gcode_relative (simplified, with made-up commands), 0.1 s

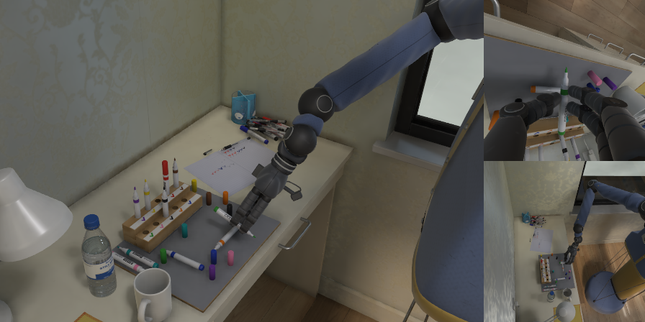R 606 -204 77, 37 39 -84, -24 92 32, 9, tips 0 -16 177, 15 15 179, -15 15 178. Base. Camera 151 670 922, 39 -74 -56, -88 -48 3

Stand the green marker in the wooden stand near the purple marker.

G91 G1 X8.3 Y6.5 Z4.5 A6.2 B1.1 C-6.6 S0.0
